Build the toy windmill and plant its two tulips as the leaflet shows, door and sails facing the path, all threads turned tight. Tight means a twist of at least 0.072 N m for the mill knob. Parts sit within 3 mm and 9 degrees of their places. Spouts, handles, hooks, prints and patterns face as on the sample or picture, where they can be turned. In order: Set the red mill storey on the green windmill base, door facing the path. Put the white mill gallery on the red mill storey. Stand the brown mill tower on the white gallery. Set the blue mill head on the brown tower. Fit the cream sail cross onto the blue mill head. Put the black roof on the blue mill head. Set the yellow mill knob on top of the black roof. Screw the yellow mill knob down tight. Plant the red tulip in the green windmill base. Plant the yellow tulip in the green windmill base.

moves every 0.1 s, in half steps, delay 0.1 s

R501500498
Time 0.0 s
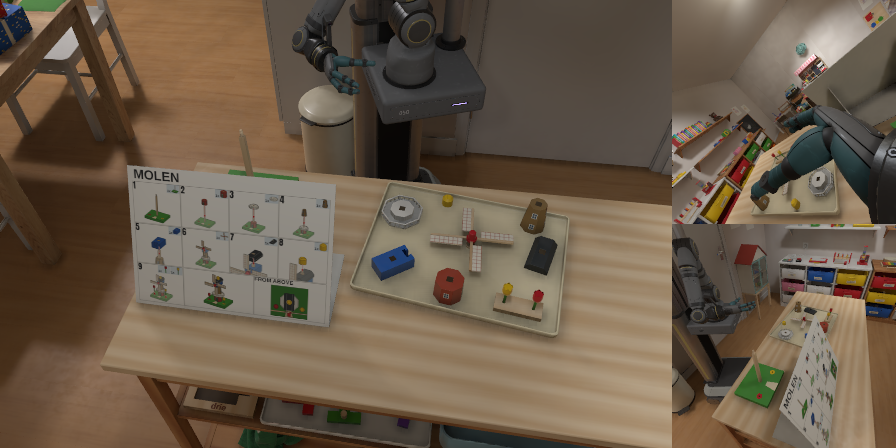C549 R505696535592498462462499408081t513490603i518589604m503590605e520644602

R498500486502504501500
R492500467505510503500
R485502442511520505500
R477506422517528507500
R469510409520536507500
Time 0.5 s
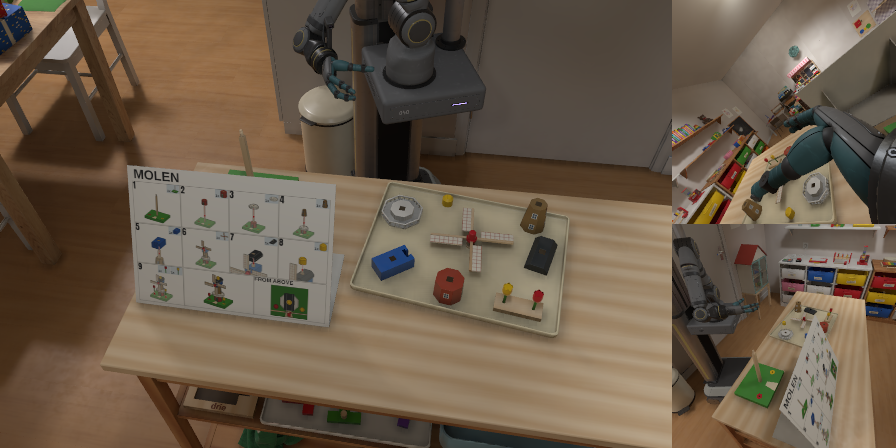C549 R503696528589502454454502411081t513490603i518589604m503590605e521644601

R464514403521540508500
R462516402524540507500
R459516402524540507500
R459510402523542506500
R459504399523542506500
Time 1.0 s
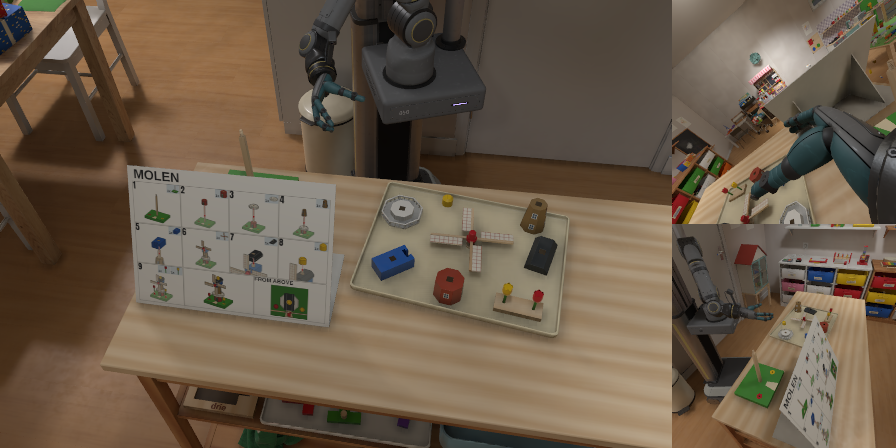C549 R493700505572516432430512429081t513490603i518589604m503590605e523643598

R465496397523542506500
R469488395523544506500
R478478393521544505500
R487468395521544505500
R500460397522542503500
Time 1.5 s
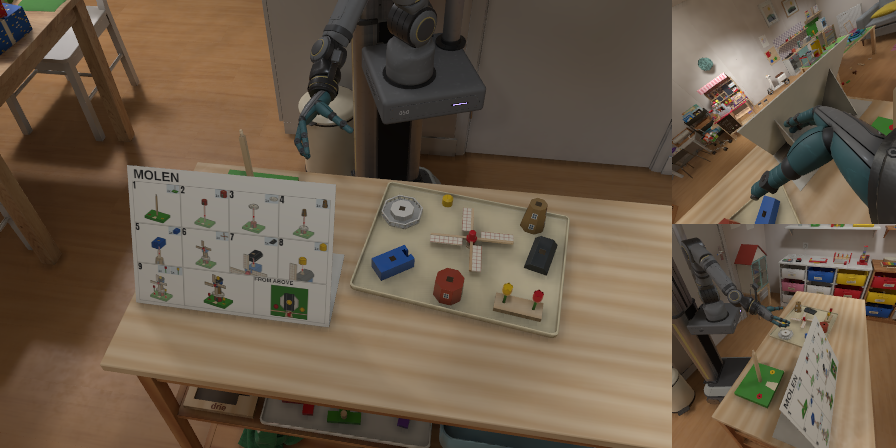C549 R485698479543534416410519461081t513490603i518589604m503590605e522645591

R510452404524542500500
R519446415526540499500
R525444427525538496500
R530450440526538494500
R528456454529538494500
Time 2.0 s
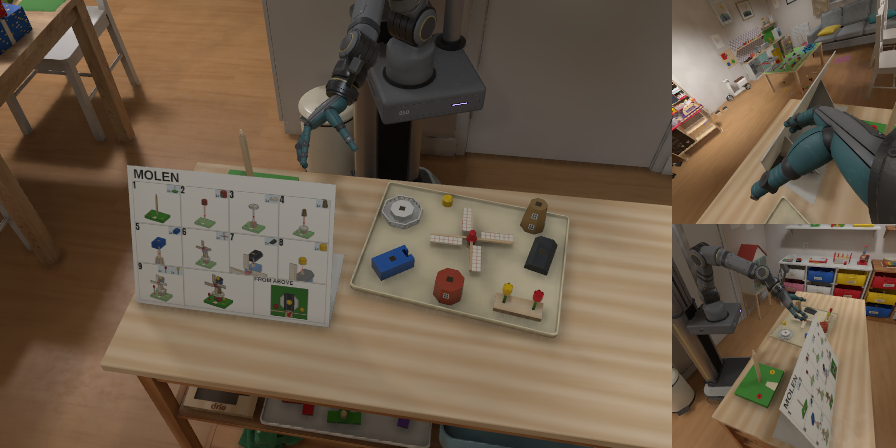C549 R488688461520548415403525491081t513490603i518589604m503590605e519649582

R522464466529536494500
R516472474526532494500
R507478476520528492500
R505482472511520491500
R502488477503512492500
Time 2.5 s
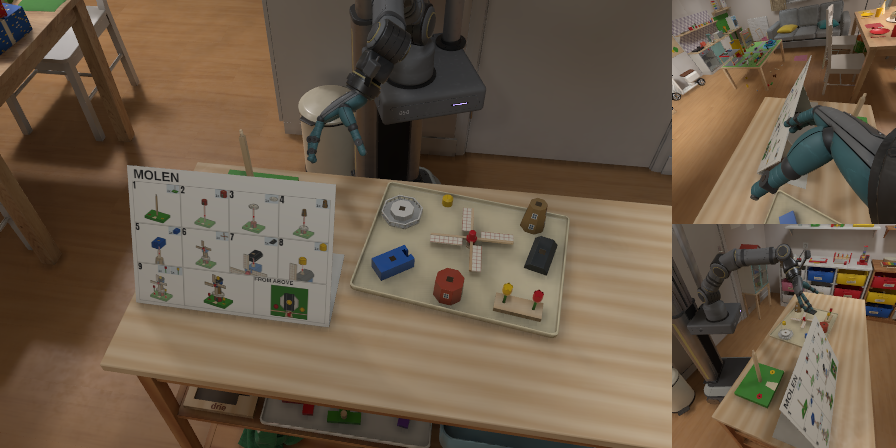C549 R491681453503564424407529521081t513490603i518589604m503590605e521661564

R499494487501506496500
hold
hold
hold
hold
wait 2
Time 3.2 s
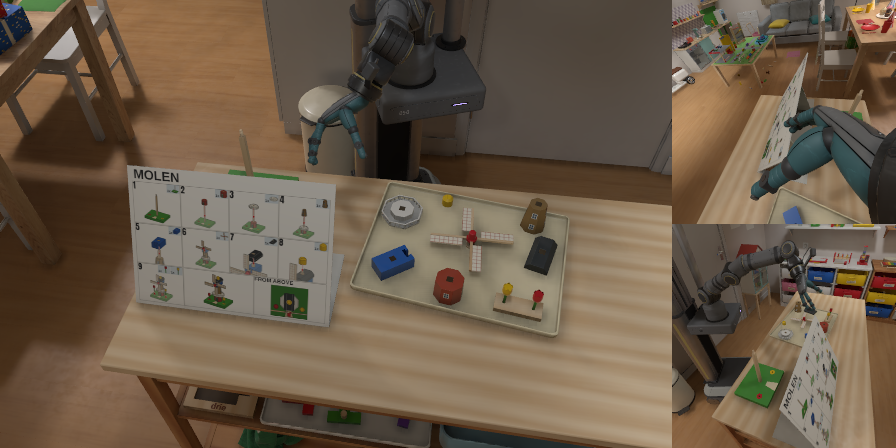C549 R491680451502565424408531525081t513490603i518589604m503590605e525671555

R498496499
hold
hold
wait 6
Ri499500500m500494500
Ri497500500m500472495
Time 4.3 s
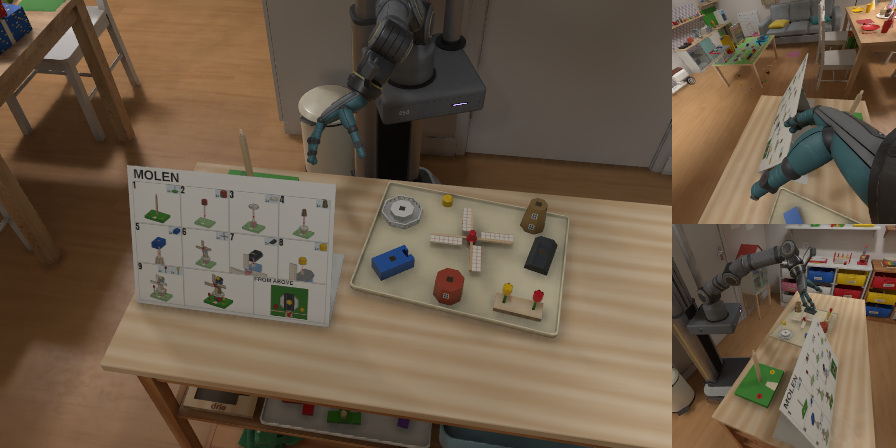C549 R491680451502565424408531525081t513490603i518589604m503588605e525671554

Ri496500500m501453477
Ri496500500m502458464
Rm503477467
hold
hold
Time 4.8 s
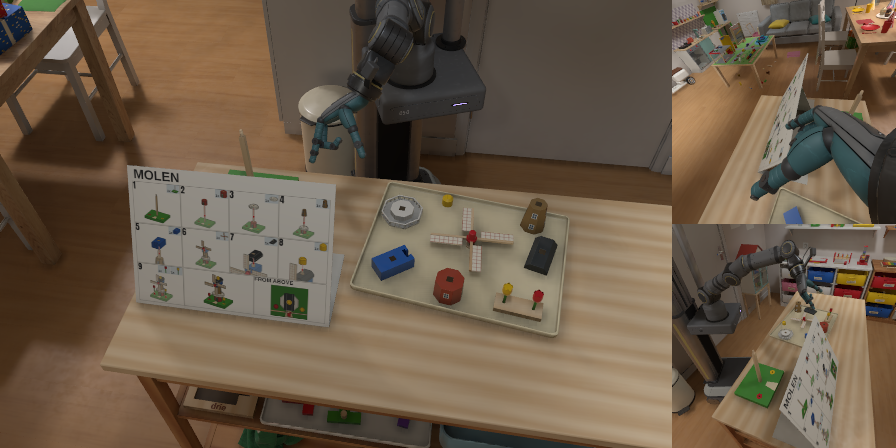C549 R491680451502565424408531525061t513490603i513588604m505537569e525671554

Rm500500495
R503500500t500502501i500497501
R518508496t500508501i500495501
R538520488499496502500t500510501i500495501
R561536480501490506500t500504501i500496500
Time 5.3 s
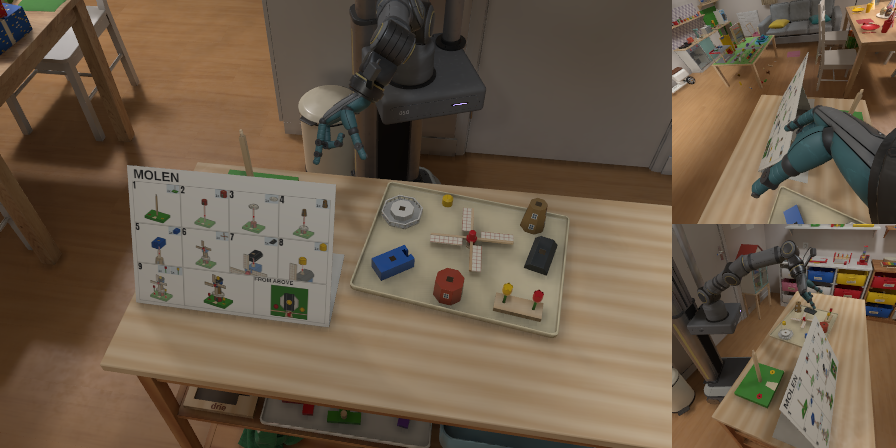C549 R493681451502565424408531525054t513493604i513582606m505537562e525671554

R578548477503482507500t500502500i500500499
R587562474503476510500t500501500i500502499
R592570475504470512500i500503498
R591578476502466514500t500501499i500503498
R588582477502464514500i500503498
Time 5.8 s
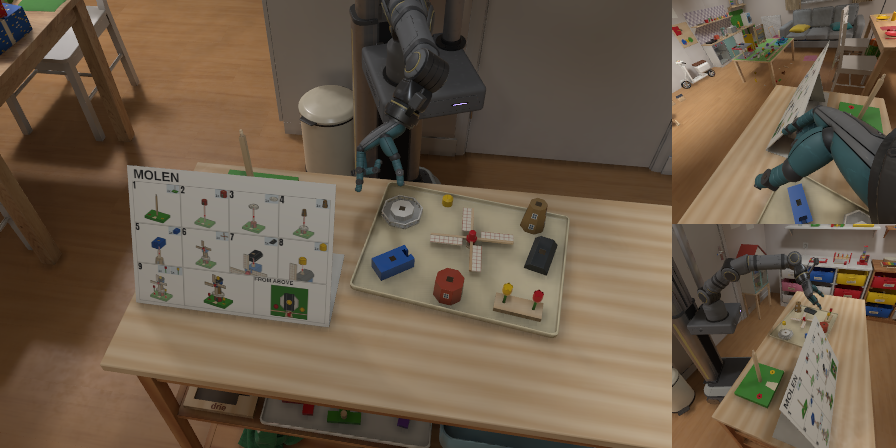C549 R512694445509567426403524510046t513498605i513577607m505537562e528668556

R584586479501464516500t500505501i500502500
R581590479501464516500t500518501i500488501m500500498
R576594480500464514500t499500500i500503498m500499500
R570598481498464513500t500495499m500500501
R564602482498466513500t500493499i500507498m500500501
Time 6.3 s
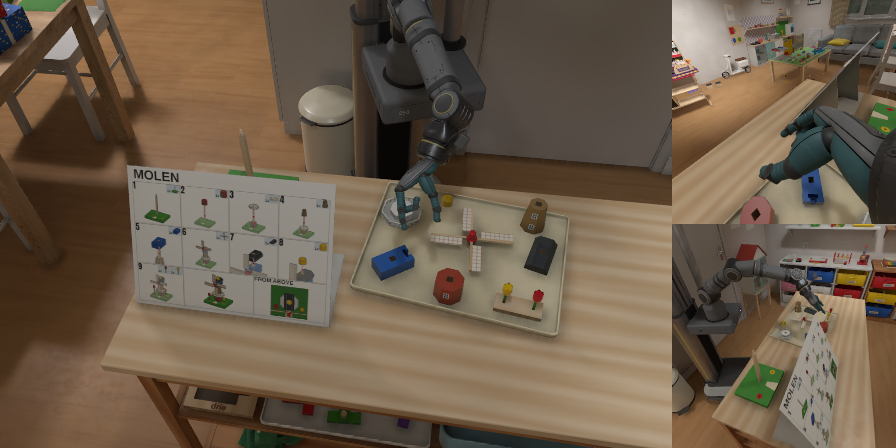C549 R533717439522569432403511479040t513504605i513576606m505536562e532669554

R562602482497466515500t500496499
R552602483498468513500
R540596485496470512500
R526578487497480508500t500499500
R516558492498488503500
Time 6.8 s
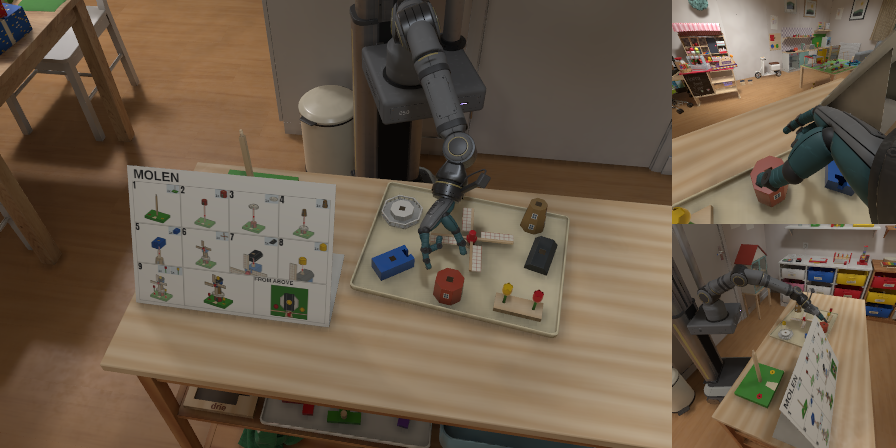C549 R544738436531571436409501458045t513500604i513579606m505537562e535676550

R508532496
hold
hold
R498498499
hold
hold
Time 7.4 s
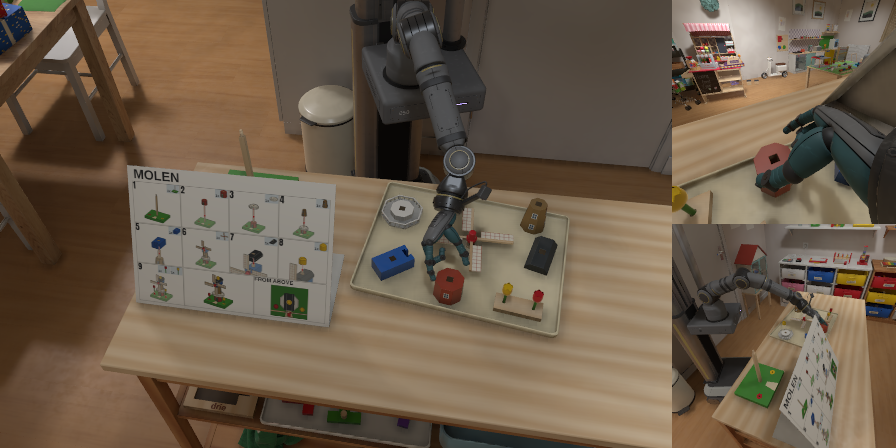C549 R545744435532571437411500455046t513500604i513579606m505537562e536680548

hold
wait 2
R501516498
R503532495t500503500i500498500
R505542493t500506500i500496500
R505536493i500496500
